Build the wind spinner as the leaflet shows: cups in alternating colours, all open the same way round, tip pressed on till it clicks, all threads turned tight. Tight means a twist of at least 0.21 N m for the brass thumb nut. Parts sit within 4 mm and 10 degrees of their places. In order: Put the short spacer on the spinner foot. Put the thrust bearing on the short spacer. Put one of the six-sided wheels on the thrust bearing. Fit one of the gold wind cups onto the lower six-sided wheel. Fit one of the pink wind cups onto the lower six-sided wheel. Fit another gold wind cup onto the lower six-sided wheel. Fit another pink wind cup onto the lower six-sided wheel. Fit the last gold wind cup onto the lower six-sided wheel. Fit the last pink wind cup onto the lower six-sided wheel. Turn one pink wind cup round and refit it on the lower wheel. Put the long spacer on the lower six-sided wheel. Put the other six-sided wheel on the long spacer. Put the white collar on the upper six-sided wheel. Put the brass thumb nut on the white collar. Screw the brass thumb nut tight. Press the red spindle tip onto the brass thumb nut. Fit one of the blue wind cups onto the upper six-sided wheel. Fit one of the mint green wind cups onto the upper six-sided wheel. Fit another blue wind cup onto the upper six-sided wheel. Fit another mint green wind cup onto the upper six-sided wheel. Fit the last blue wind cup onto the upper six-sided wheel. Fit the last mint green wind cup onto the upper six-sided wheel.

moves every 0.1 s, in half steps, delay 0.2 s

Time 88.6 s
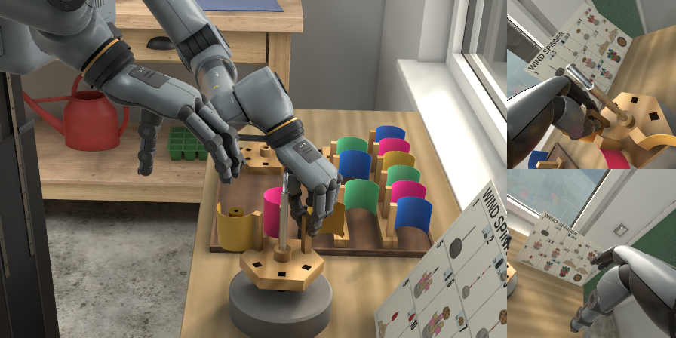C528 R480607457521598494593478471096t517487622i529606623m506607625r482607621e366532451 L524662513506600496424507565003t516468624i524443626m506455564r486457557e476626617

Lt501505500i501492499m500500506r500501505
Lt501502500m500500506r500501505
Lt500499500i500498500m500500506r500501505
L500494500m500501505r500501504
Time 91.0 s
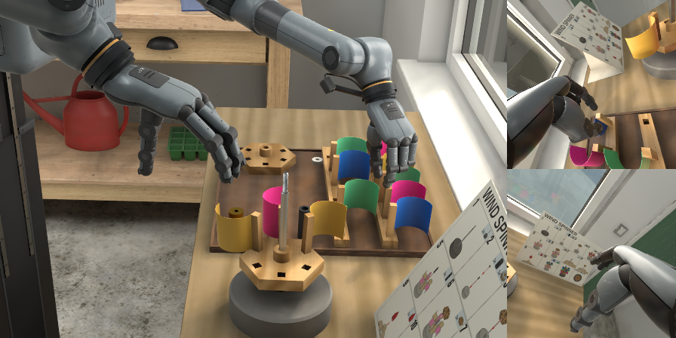C528 R480607457521598494593478471096t517487622i529606623m506607625r482607621e366532451 L563666563501600493458506590012t517473624i525434625m506456575r487460567e487606645

L510508515500504500500
hold
hold
L500498498
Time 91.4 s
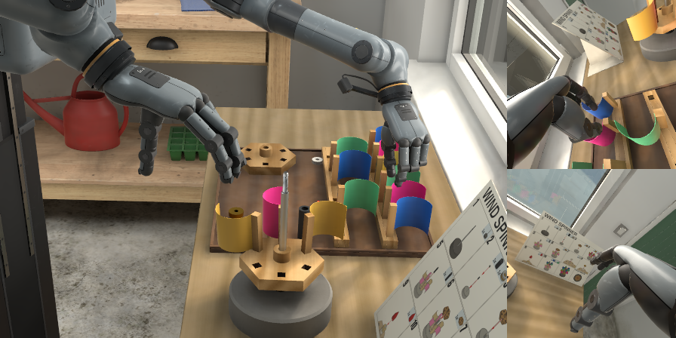C528 R480607457521598494593478471096t517487622i529606623m506607625r482607621e366532451 L570670572500600493464507593012t517473624i525434625m506456575r487460567e489605643

hold
L498502500
L492516501502498502500
L486530502
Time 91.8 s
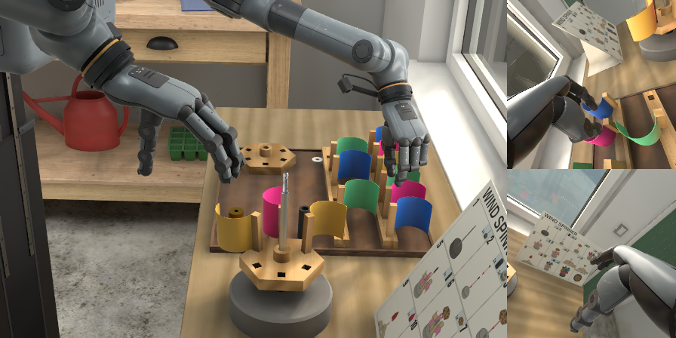C528 R480607457521598494593478471096t517487622i529606623m506607625r482607621e366532451 L570670572501600493464507593012t517473624i525434625m506456575r487460567e489605643

L488534501
L496532500t500497500i500502500
L500532500t500495500i500504500
L500528500i500504500
